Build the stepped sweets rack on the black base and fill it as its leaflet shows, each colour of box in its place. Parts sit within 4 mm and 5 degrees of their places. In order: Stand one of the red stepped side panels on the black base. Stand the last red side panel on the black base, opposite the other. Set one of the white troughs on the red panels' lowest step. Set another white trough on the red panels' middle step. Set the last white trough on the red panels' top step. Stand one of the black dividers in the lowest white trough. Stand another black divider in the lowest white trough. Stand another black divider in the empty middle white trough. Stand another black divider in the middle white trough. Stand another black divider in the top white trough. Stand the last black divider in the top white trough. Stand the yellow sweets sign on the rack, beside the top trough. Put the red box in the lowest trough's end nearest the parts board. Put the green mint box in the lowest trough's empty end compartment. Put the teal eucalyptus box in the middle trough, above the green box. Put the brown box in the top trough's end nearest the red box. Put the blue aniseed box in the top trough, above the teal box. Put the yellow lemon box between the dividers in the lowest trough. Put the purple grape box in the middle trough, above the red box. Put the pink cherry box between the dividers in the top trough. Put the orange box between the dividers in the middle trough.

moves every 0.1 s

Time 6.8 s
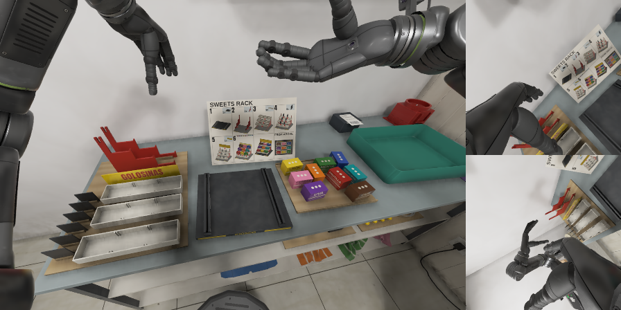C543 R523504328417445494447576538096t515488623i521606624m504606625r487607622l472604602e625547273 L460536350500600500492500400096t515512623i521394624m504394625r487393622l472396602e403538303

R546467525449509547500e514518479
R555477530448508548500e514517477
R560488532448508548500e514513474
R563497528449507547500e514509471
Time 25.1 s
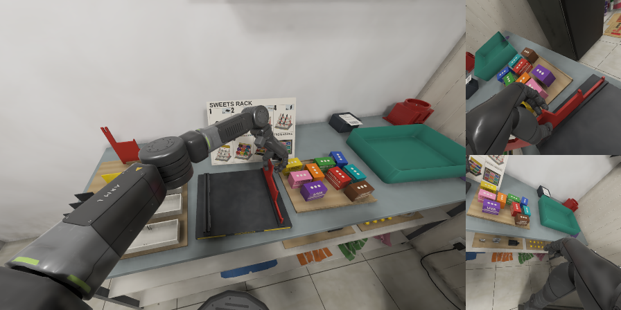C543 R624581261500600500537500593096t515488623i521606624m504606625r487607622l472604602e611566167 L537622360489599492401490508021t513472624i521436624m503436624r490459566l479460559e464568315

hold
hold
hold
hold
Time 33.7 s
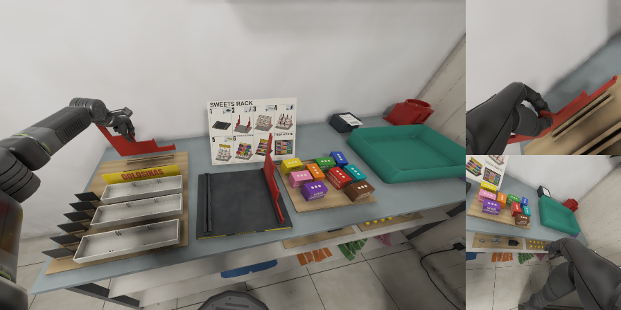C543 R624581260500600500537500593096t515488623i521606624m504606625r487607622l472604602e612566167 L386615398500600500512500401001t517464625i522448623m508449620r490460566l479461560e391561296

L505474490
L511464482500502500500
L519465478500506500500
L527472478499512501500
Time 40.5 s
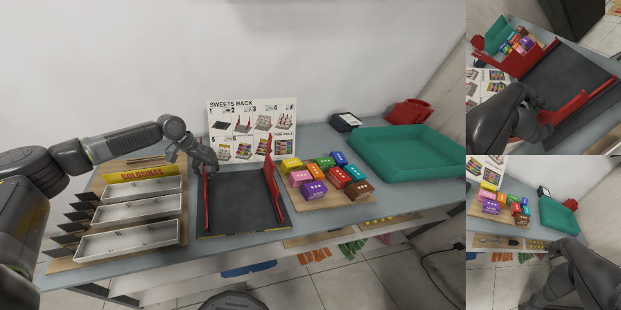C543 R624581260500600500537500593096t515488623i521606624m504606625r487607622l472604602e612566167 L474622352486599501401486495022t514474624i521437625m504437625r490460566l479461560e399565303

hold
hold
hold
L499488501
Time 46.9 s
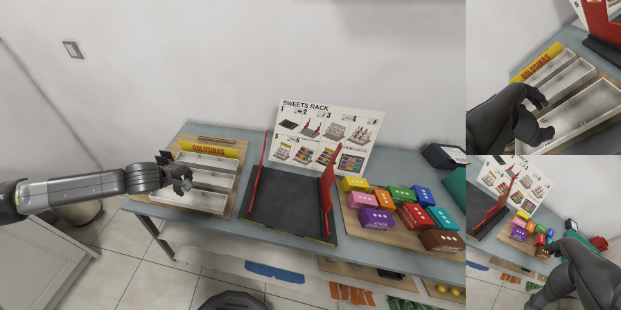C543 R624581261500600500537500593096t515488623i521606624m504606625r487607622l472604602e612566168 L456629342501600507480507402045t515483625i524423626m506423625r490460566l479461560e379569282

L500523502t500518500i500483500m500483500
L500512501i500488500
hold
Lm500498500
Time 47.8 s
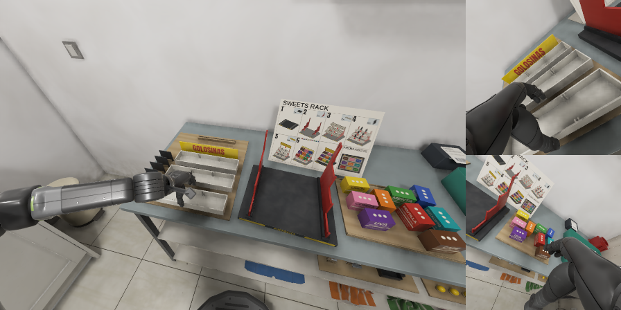C543 R624581261500600500537500593096t515488623i521606624m504606625r487607622l472604602e612566168 L457638342501600507480507402080t515501625i524406626m506406625r490460566l479461560e381573282

L499518501
L499512501
hold
hold
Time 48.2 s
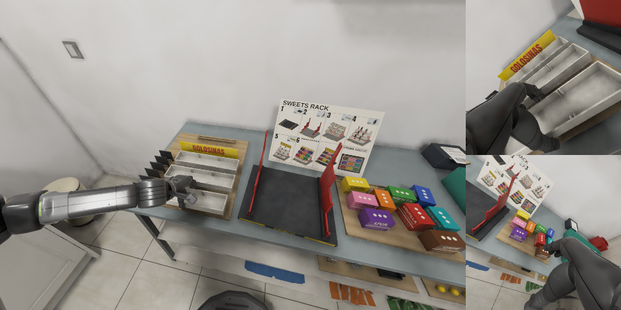C543 R624581261500600500537500593096t515488623i521606624m504606625r487607622l472604602e612566168 L457642342502600507480508402080t515501625i524406626m506406625r490460566l479461560e381575282

hold
Lt502486500i497510501m498511500
hold
Li498509500m498510500
Lt502488499i499507500m499511499
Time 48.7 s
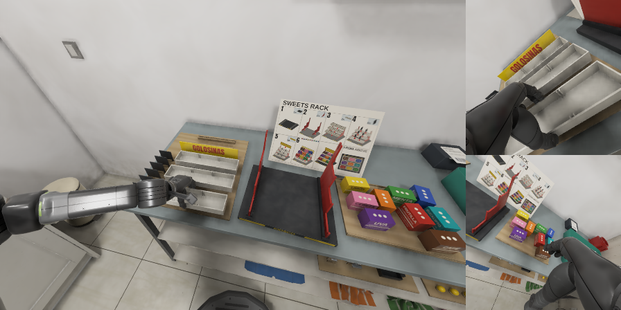C543 R624581261500600500537500593096t515488623i521606624m504606625r487607622l472604602e612566168 L456642342501600507480508402066t516494625i521413626m504413626r490460566l479461560e381575282

Lt502486499i500508500m499512498
Li500510500m499512498
Li500510500
hold
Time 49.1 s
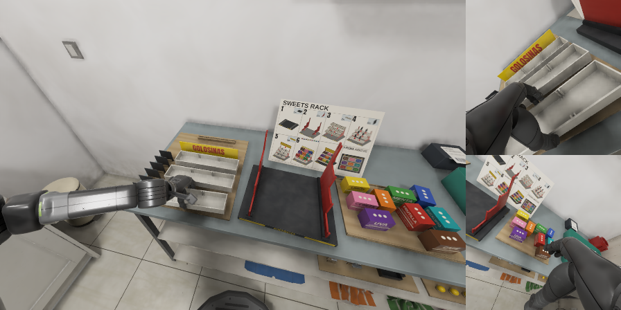C543 R624581261500600500537500593096t515488623i521606624m504606625r487607622l472604602e612566168 L456642342501600507480508402065t518495624i521415626m503416625r490460566l479461560e381575282

Lt500484499
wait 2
L500491501e499492502
L500482501
L500477501
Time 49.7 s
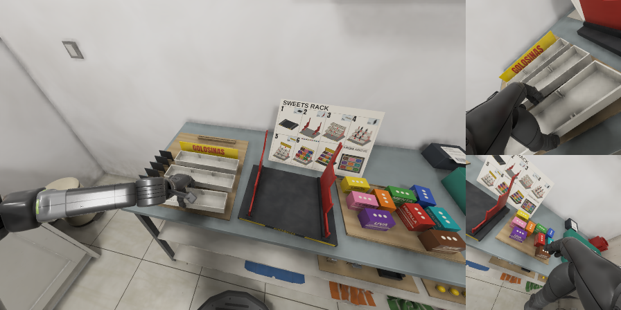C543 R624581261500600500537500593096t515488623i521606624m504606625r487607622l472604602e612566167 L456639342501600508480508402065t518496624i521415626m503416625r490460566l479461560e381573282

L500478500
L500485501
hold
hold
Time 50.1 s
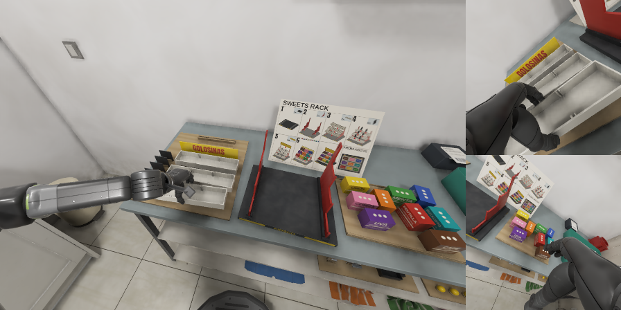C543 R624581261500600500537500593096t515488623i521606624m504606625r487607622l472604602e612566168 L456634342501600508480508402065t518496624i521415626m503416625r490460566l479461560e380571282

hold
hold
L503488500
L508477498
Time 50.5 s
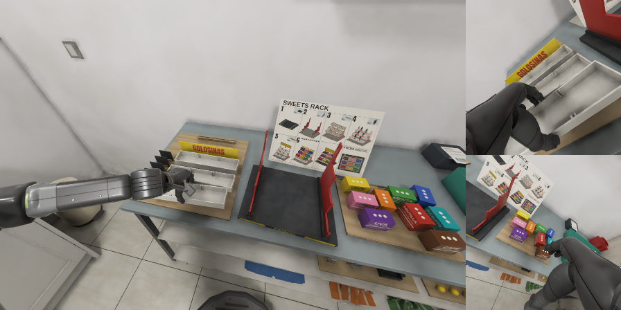C543 R624581261500600500537500593096t515488623i521606624m504606625r487607622l472604602e612566167 L457631342502600507480508402065t518496624i521415626m503416625r490460566l479461560e380570282

L525474494500501500500
L543480489500502500500
L555489486499503500500e537507538
L559493486e543508540
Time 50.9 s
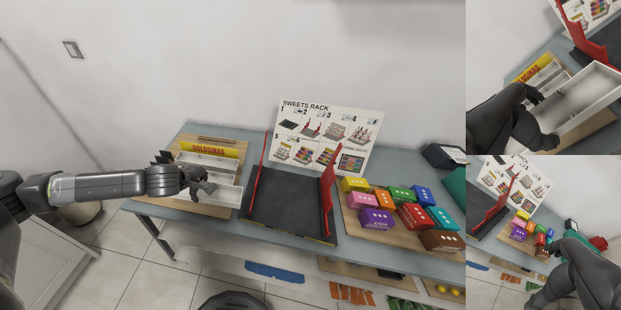C543 R624581261500600500537500593096t515488623i521606624m504606625r487607622l472604602e612566168 L474624338502600507477507403065t518496624i521415626m503416625r490460566l479461560e388571292

L559495486500503500500e550508539
L559495485500503500500
L558496485500503501500
L558495485500503500500
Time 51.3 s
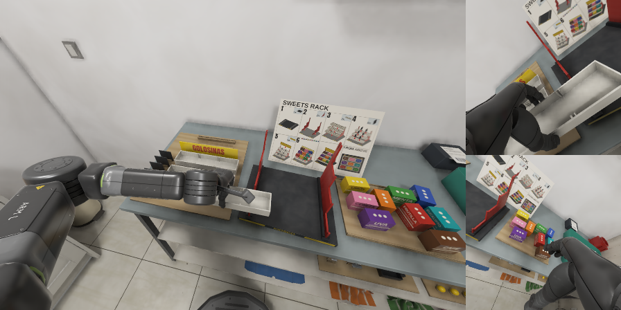C543 R624581260500600500537500593096t515488623i521606624m504606625r487607622l472604602e612566167 L498623332501600507474507404065t518496624i521415626m503416625r490460566l479461560e407575306

L558496485500503500500e560507523
L557495485e561504519
L557495485500502500500e562502514
L558495485500503500500e562502509
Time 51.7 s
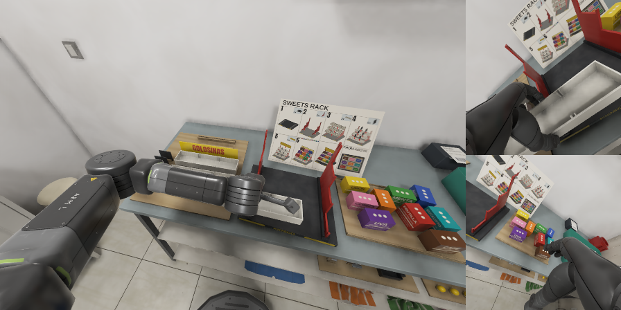C543 R624581261500600500537500593096t515488623i521606624m504606625r487607622l472604602e611566167 L521621326501600507471507405065t518496624i521415626m503416625r490460566l479461560e431577314

L558495485500503500500e562502504
L557497486500503500500e559501500
L552503492e552502496
L544512500500502499500e542504494
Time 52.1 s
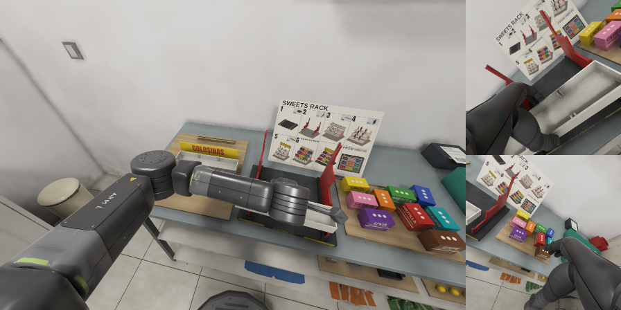C543 R624581261500600500537500593096t515488623i521606624m504606625r487607622l472604602e611566167 L543622322501600507468507406065t518496624i521415626m503416625r490460566l479461560e454578315

L528519509
L514520513
L503513511
hold
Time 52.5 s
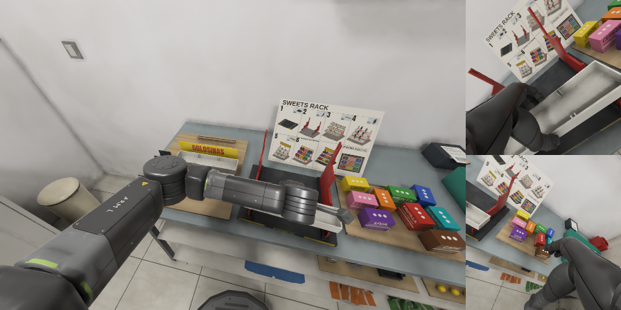C543 R623581260500600500537500593096t515488623i521606624m504606625r487607622l472604602e611565167 L549628325502600507467507406065t518496624i521415626m503416625r490460566l479461560e461580313

hold
hold
hold
hold
hold
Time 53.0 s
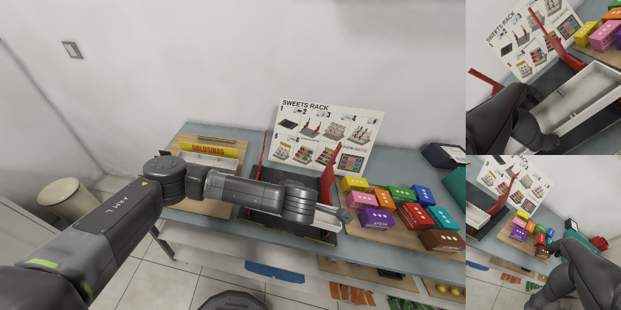C543 R624581260500600500537500593096t515488623i521606624m504606625r487607622l472604602e611565167 L548628325502600507467507406065t518496624i521415626m503416625r490460566l479461560e460581313

L498499501
hold
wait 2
L499501502
L499502503
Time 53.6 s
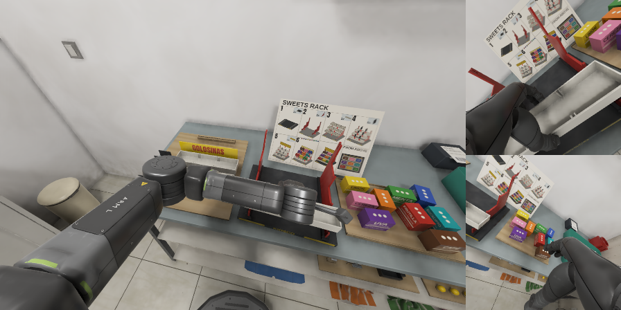C543 R624581260500600500537500593096t515488623i521606624m504606625r487607622l472604602e611565167 L548628325502600507467507406065t518496624i521415626m503416625r490460566l479461560e460581313

L499503504499501499500
L499502504
L499503503
L499505502
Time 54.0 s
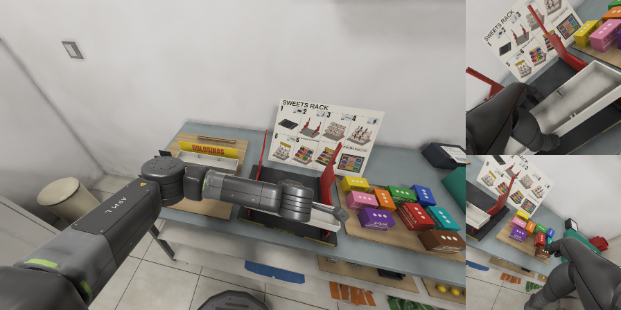C543 R624581260500600500537500593096t515488623i521606624m504606625r487607622l472604602e611565167 L548630326503600506466507406065t518496624i521415626m503416625r490460566l479461560e459581313

L499507501
L499507500e501510496
L499508500e501514494
L499507500e501514494
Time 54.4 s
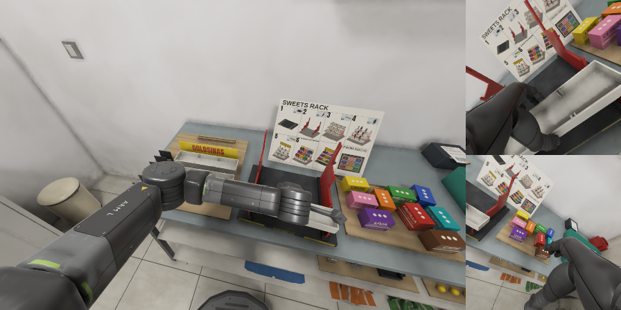C543 R624581261500600500537500593096t515488623i521606624m504606625r487607622l472604602e611566167 L548633326503600506466507406065t518496624i521415626m503416625r490460566l479461560e459585312

L499504501
hold
L499500501
hold
R499499501
Lt496511500i500491500m500488501
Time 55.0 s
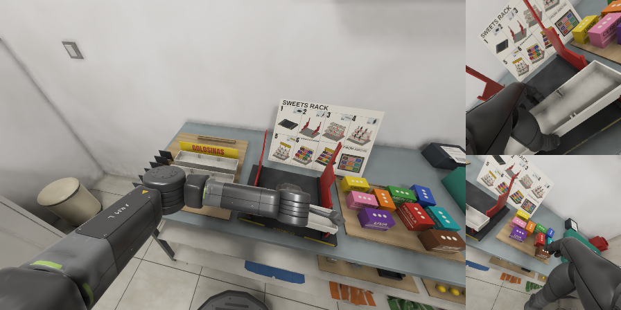C543 R624581261500600500537500593096t515488623i521606624m504606625r487607622l472604602e611566167 L548634326503600506466507406065t518496624i521415626m503417625r490460566l479461560e459587311

Lt496510500i500488499
Lt496510500i499488499m500488501
Lt498508499i500493499m500494499
Lt499502500i501500500m501499499
